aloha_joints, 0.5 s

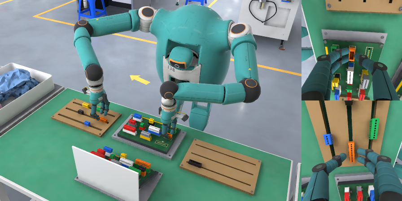R joints 80 66 -77 98 88 -77 -131, 474 -260 48, -5 0 -100, -100 0 5, 26, tips 0 -22 145, 12 21 146, -12 21 147. L joints 78 39 -64 94 -101 93 69, 455 77 56, -7 0 -100, 100 0 -7, 10, tips 0 14 145, 12 -13 146, -12 -13 146. Torso joints 467. Base. Camera 1302 399 880, -73 -35 -58, -44 90 2
[1.370, 0.680, -1.123, 1.641, -1.768, 1.623, 1.201, 0.08, 0.000, 0.014, 0.145, 0.012, -0.013, 0.146, -0.012, -0.013, 0.146, 1.400, 1.149, -1.345, 1.707, 1.544, -1.348, -2.278, 0.20, 0.000, -0.022, 0.145, 0.012, 0.021, 0.146, -0.012, 0.021, 0.147, 0.467, 0.000, 0.000, 0.000]

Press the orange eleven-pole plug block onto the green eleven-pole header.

[1.359, 0.675, -1.131, 1.632, -1.780, 1.610, 1.196, 0.00, 0.000, -0.002, 0.138, 0.012, -0.001, 0.141, -0.012, -0.002, 0.141, 1.383, 1.136, -1.351, 1.696, 1.528, -1.331, -2.280, 0.20, 0.000, -0.022, 0.145, 0.012, 0.021, 0.146, -0.012, 0.021, 0.147, 0.467, 0.000, 0.000, 0.000]
